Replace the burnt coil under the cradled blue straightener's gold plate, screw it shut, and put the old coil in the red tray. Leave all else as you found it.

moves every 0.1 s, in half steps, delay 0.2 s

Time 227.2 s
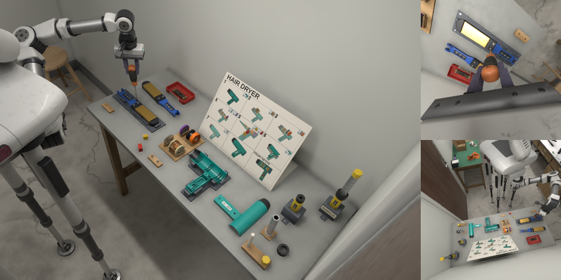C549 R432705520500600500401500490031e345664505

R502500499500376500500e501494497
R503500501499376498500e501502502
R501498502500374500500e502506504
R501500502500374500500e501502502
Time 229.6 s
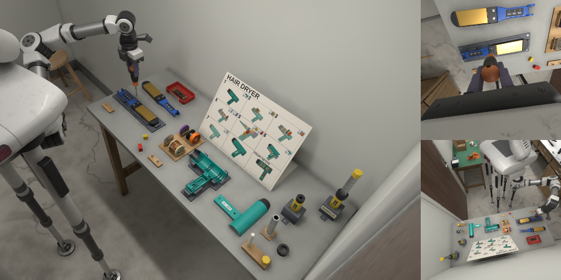C549 R433706520500600501565500424031e347673510

R499510498498630501500e495500498
R499510498498630501500e500512504
R499510498498630501500e498504501
R499510498499630503500e499508503
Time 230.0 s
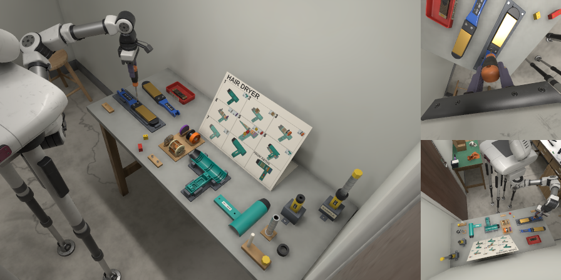C549 R432706520500600501483501401031e347673510

R499510498499630503500e497498499
R498510501499630503500e499508503
R498510501498630501500e497500499
R498510501498630501500e496504500
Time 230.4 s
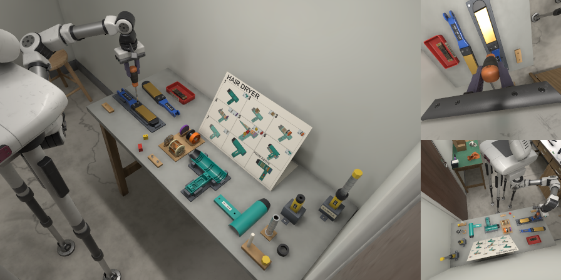C549 R432706520500600501414501449031e347673510

R498510501499630503500e498502501
R498510501499630503500e499508503
R498510501499630503500e499508503
R499510503499630503500e504522509
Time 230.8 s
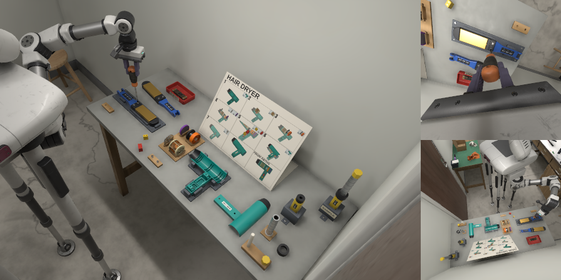C549 R432706520500600501406500534031e346673510

R501510502499622503500e509536516
R501510502499582503500e508530512
hold
R498510501500508500500
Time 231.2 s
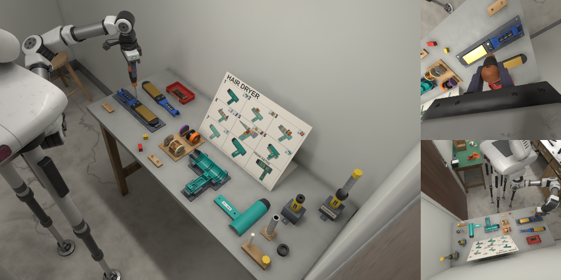C549 R432706520500600500462500592031e347677511

hold
hold
R501500502
R501490502498494501500
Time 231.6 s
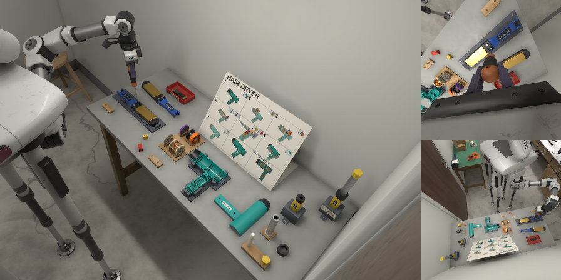C549 R432706520500600501468500595031e347678512

R500488500500454500500
R499492498500410500500
R499498498500382500500
R502500499500376500500e489448476
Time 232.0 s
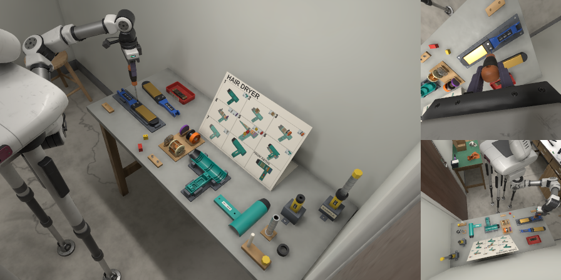C549 R432705520500600500450500587031e348676511

R501500497500376500500
R501498497500376500500e494464481
R500500500499374498500e495482489
R503500501499374498500e500500500
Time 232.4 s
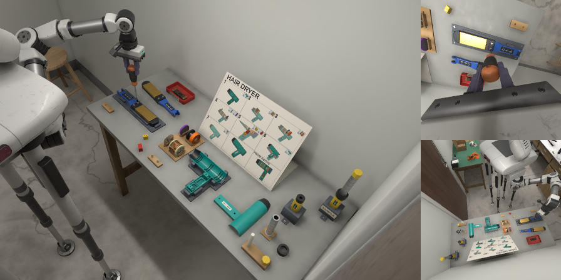C549 R432705520499600500402499521031e346667507

R503500501500376500500e499496498
R502500499500376500500e503500501
R500498500500376500500e499498498
R500500500502376499500e500500500
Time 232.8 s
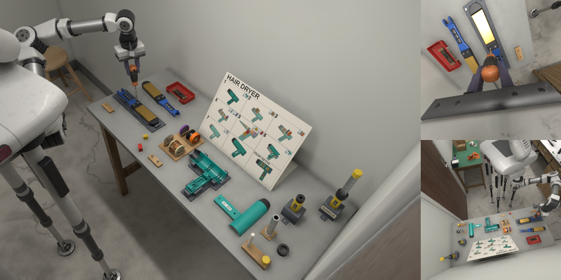C549 R432705520500600500420499439031e346665506

R501500502500376500500e502506504
R503500501500374500500e501502502
R501500502499374498500e501502502
R501498502502376499500e500500500
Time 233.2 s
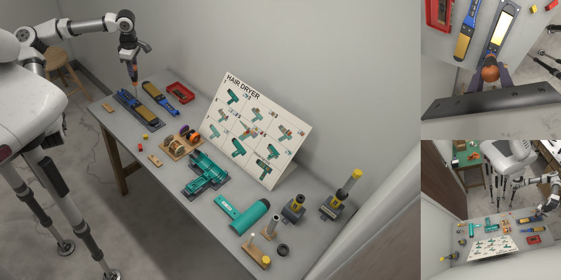C549 R432705520500600500493500400031e346664506

R501498502500376500500e499496498
R501500502500376500500e500500500
R498500501500374500500e498494496
R498500501500374500500e497502499
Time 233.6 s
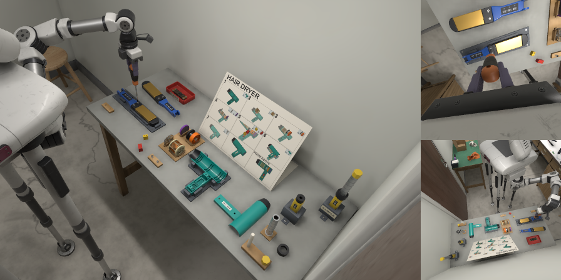C549 R433705521500600500571500430031e346664506

R498498501500374500500e497500499
R498502501500384500500e498504501
R498510501500424500500
R500520500500476500500
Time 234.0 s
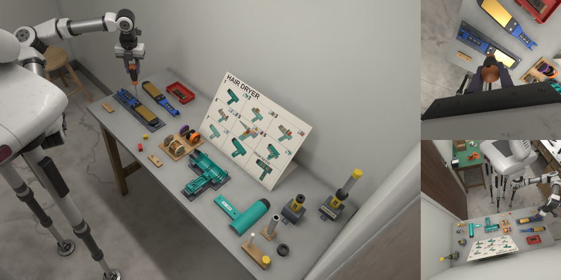C549 R432705521500600500600500508031e346664505

R500516500500540500500
R502510499500590500500
R502510499498620501500e504540520
R502510499498628501500
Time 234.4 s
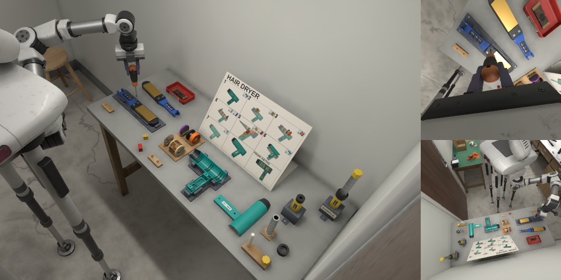C549 R432706521500600501599500513031e345666506

R500508500498628501500
R500508500498626501500e502522510
R499508498498626501500e500512504
R499508498500626500500e497500499
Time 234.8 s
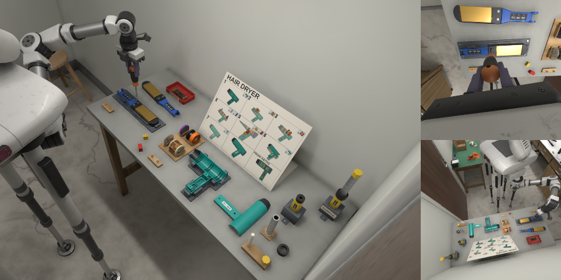C549 R433706521500600500575500434031e347673510

R499508498498628501500e500500500
R499508498499628503500e500498500
R499508498499628503500e501504502
R499508498499628503500e499506503
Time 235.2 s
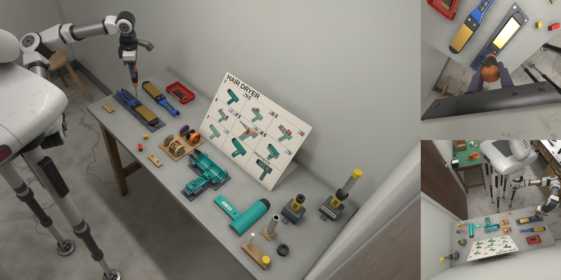C549 R432706520500600500499500400031e347673510

R497508499498626501500e497500499
R497508499498626501500e498504501
R498508501499628503500e497502499
R500508500499628503500e502510504
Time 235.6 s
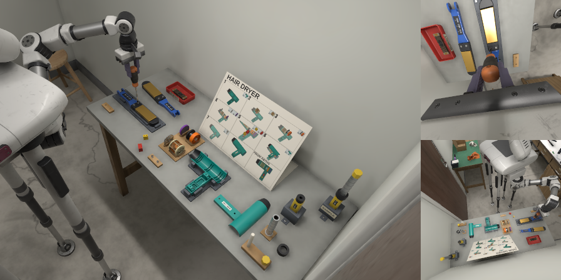C549 R432706520500600501424501435031e347673510

R498508501499628503500e498502501
R498508501501626502500e499506503
R498508501498626501500e497496497
R499508503499628503500e502510504
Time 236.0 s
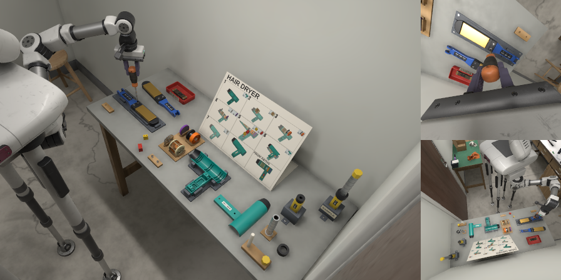C549 R432706520500600500401500516031e347674510

R501508502499628503500e504522509
R500508500501620502500e502512505
R500508500500580500500e497500499
hold
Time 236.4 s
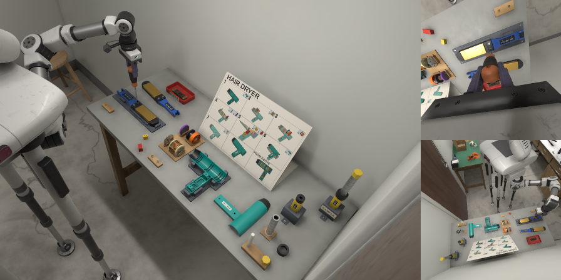C549 R432706520500600500447500585031e347675511

hold
hold
R500498500
R500488500498494501500
R500486500500454500500
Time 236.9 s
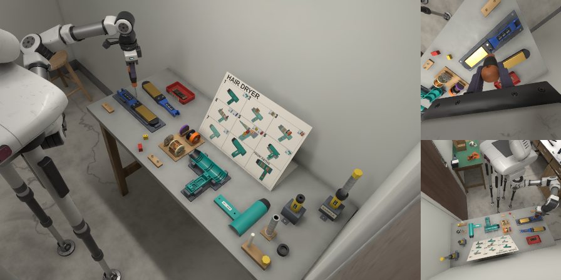C549 R432706520500600501469500595031e347675510

R499492498500410500500
R499498498500382500500e489450474
R500500500500376500500
R502498499500374500500e496472486
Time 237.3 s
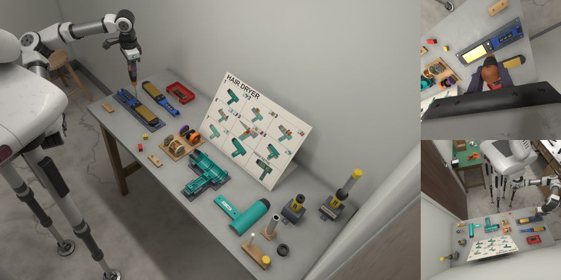C549 R432705520500600500442500582031e346671509

R501500497499376498500e498492496
R502500499499376498500e500500500
R500500500500376500500e502506504
R502500499500376500500e503500501
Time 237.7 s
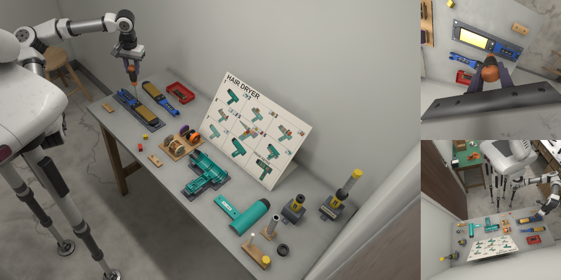C549 R432705520500600500401500510031e345665506

R503500501500376500500e501502502
R503500501500374500500e500500500
R503500501500374500500e500498500
R501500502500374500500e500500500
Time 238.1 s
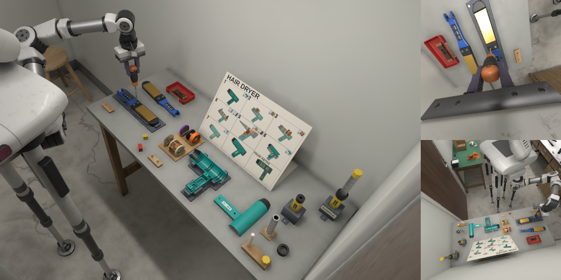C549 R432705520500600500427500432031e346664506

R500500500500376500500e498496496
R501500502500376500500e498504501
R501500502502376499500e499496498
R501500502502374499500e498500501
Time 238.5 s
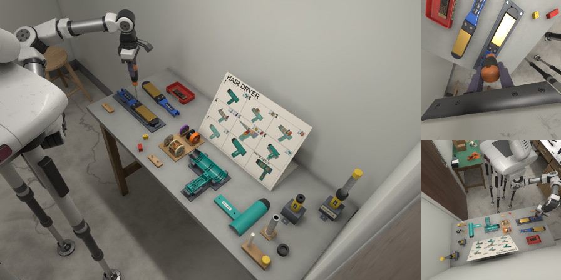C549 R432705520500600500504500400031e346664506

R498500501500374500500e499506503
R498500501499376498500e498504501
R499500503500376500500e501504502
R498498501500376500500e500498500
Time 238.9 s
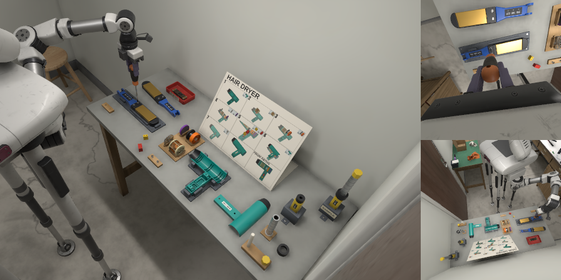C549 R432705520500600500578500438031e346665506

R498502501500382500500e500500500
R500510500500422500500
R500518500500474500500
R500516500500542500500
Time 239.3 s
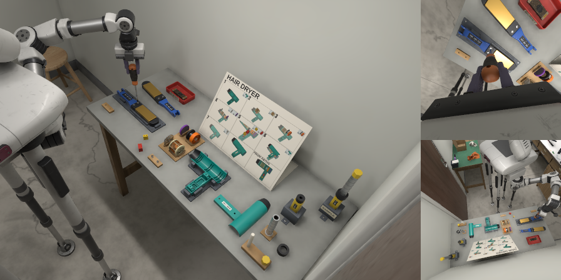C549 R432705521500600500599500516031e345665506

R500510500500592500500
R502510499498620501500e507542521
R502510499498626501500
R502510499500626500500e504532514
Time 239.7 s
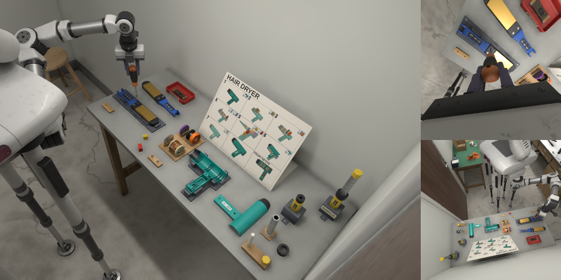C549 R432706521500600501600500502031e346668507

R500510500498626501500e501520508
R500510500498626501500e499508503
R499510498498626501500e499508503
R499510498500628500500e499506503
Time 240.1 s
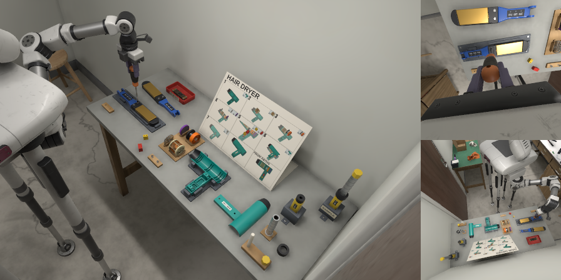C549 R433707520500600500568500426031e347673510

R499510498498628501500e499506503
R499510498499626503500e497498499
R499510498499626503500e501506502
R497510499498626501500e497502499
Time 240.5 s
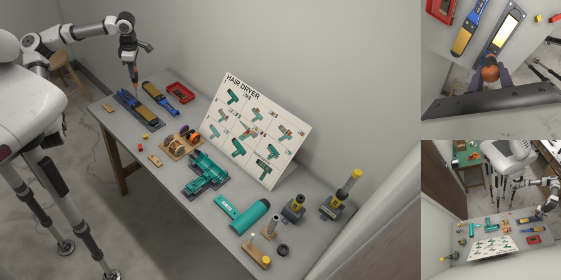C549 R432707520500600500489501401031e347673510

R498510501498628501500e497512503
R498510501498628501500e498504501
R498510501499628503500e502508504
R498510501499626503500e495498498
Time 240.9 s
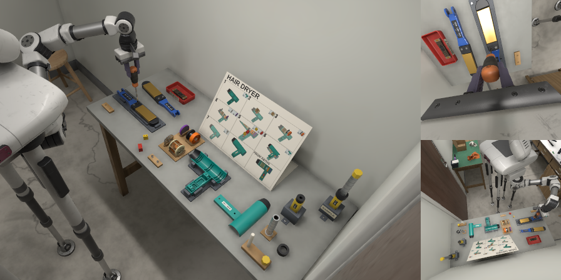C549 R432707520501600500418501443031e346673510

R498510501501626502500e499508503
R498510501501626502500e497500499
R499510503499626503500e501516506
R499510503499626503500e502514505
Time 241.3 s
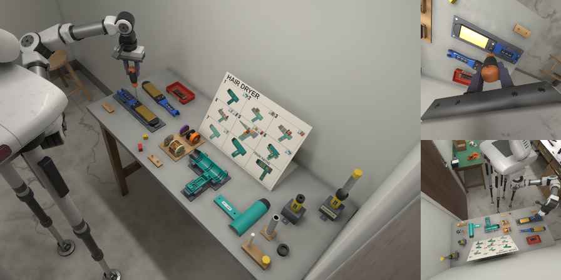C549 R432707520500600500403500524031e346673510

R499510503499620503500e500510504
R501510502500580500500e498502501
R500510500500536500500
R500510500
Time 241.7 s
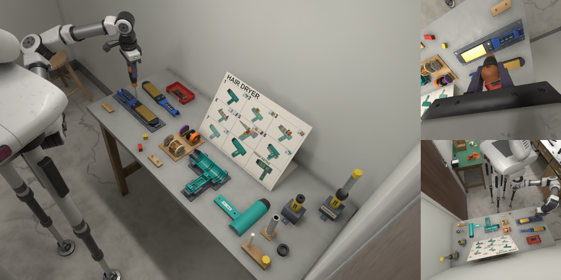C549 R432707520500600500453500588031e346675510

hold
hold
R501500502
R500490500498494501500
R500488500500454500500
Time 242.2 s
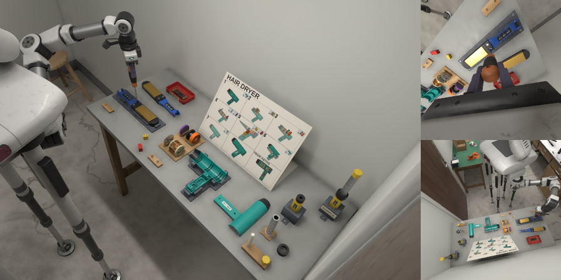C549 R432707520501600500467500594031e346675510

R499492498500410500500
R501498497500382500500
R501500497500376500500e492448473
R501500497500374500500e497470484
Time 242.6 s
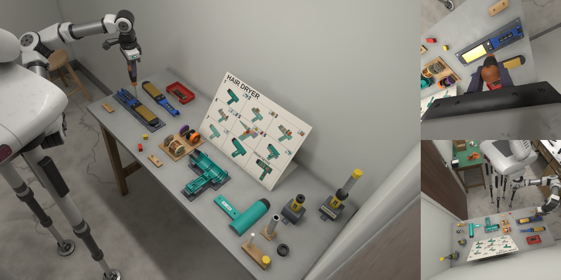C549 R432705520500600500441500581031e346671509

R500500500500374500500e499486492
R502500499499376498500e500500500
R502498499499376498500e500500500
R502498499500376500500e503500501
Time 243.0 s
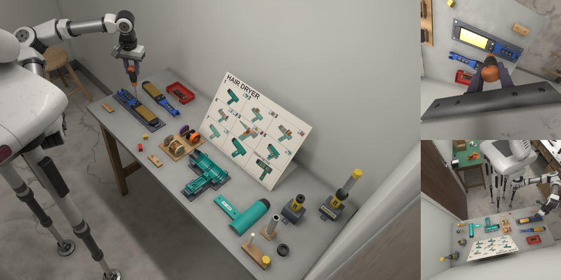C549 R432705520500600500400500508031e345665506

R501500502500376500500e503504503
R501500502500376500500e501502502
R502500499499374498500e500500500
R502498499500374500500e501502502
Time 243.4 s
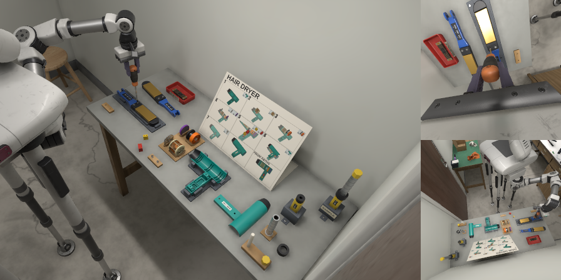C549 R432705520500600500428500431031e346665506

R501500502500376500500e501496497
R502500504500376500500e503500501
R501500502500374500500e499496498
R500500500500374500500e500500500
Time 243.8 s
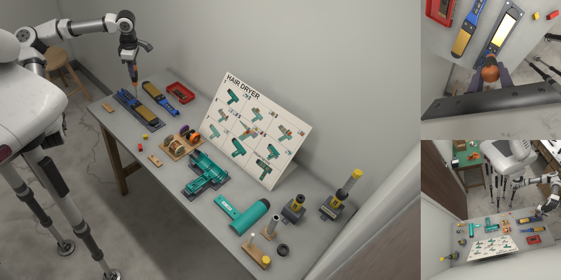C549 R433705520500600500505500400031e346665506

R498500501500376500500e497500499
R499500503500376500500e498502501
R499500503500376500500e499506503
R499500503500374500500e499504503
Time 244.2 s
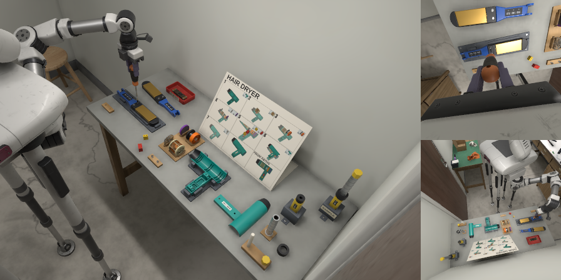C549 R433705520500600500579500439031e346664506

R498500501500382500500e498504501
R500508500500422500500
R500520500500476500500
R500516500500542500500
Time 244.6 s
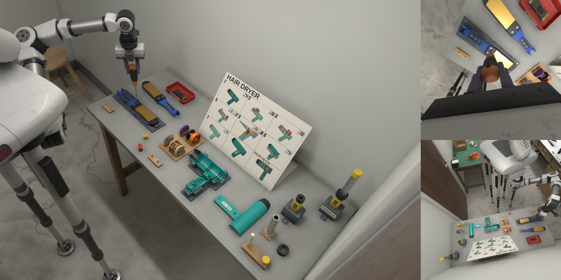C549 R432705521500600500598500519031e345665506

R502510499500592500500
R502510499500620500500e506538519
R502510499500626500500
R499510498500626500500e504532514
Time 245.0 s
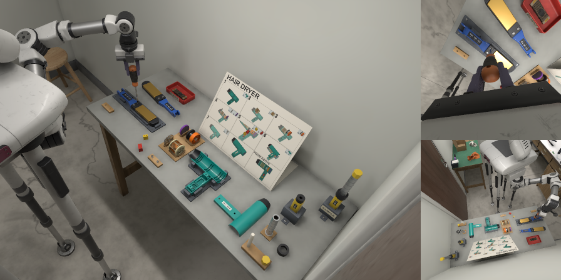C549 R432707521500600500600500504031e346668507

R500510500498626501500e504520509
R502510499498628501500e502508504
R499510498498628501500e499506503
R499510498500628500500e499508503
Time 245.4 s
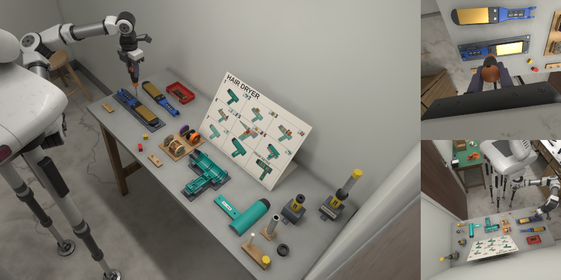C549 R433707520500600500569500427031e347673510

R499510498498626501500e499508503
R499510498499626503500e497500499
R499510498499628503500e498504501
R497510499498628501500e496502500
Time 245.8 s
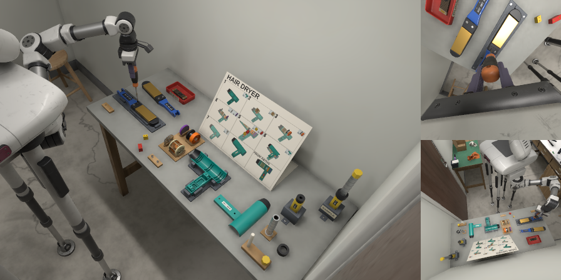C549 R432707520500600500490500401031e347674510

R498510501498628501500e497510503
R498510501498628501500e495498498
R498510501499628503500e499510503
R498510501499626503500e497502499
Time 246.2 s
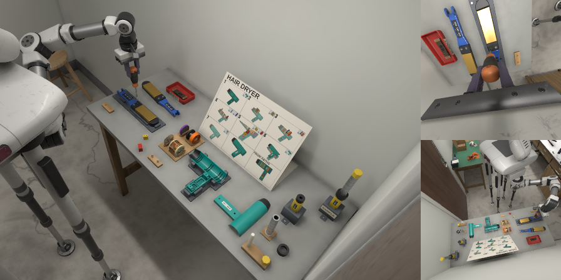C549 R432707520500600501418501442031e346673510

R498510501499626503500e500512504
R498510501499626503500e497500499
R499510503499628503500e501514506
R499510503499628503500e499506503
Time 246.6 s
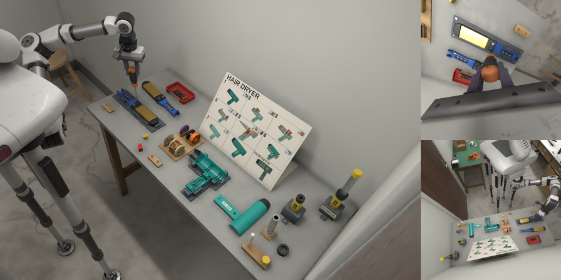C549 R432707520500600501403500524031e346674510

R499510503499620503500e500510504
R500510500500580500500e498506501
R500510500e501508502
R500510500498508501500
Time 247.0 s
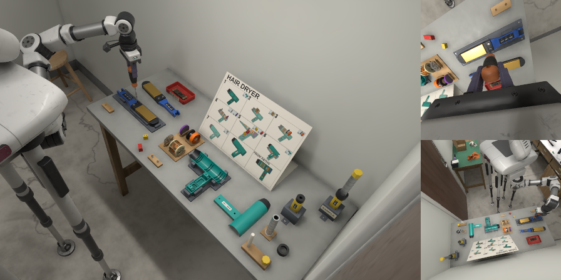C549 R432707520500600500453500588031e346675510

hold
hold
R500500500
R501490502498494501500
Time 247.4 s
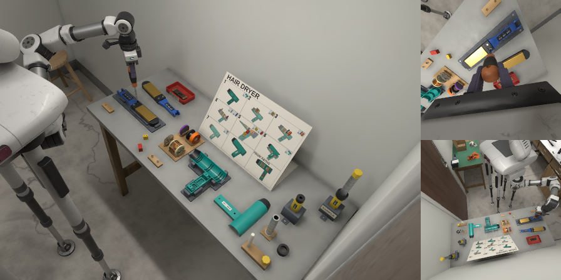C549 R432707520501600500467500594031e346675510

R500488500498454501500
R499490498500410500500
R499498498500382500500
R499500498500376500500
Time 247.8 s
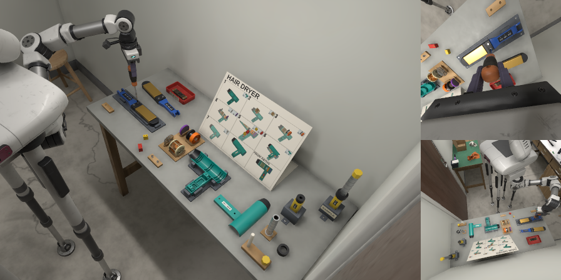C549 R432705520500600500449500586031e347673510

R501500497500374500500e495470485
R501500497500376500500e499482492
R502500499500376500500e499496498
R500500500500376500500e500500500
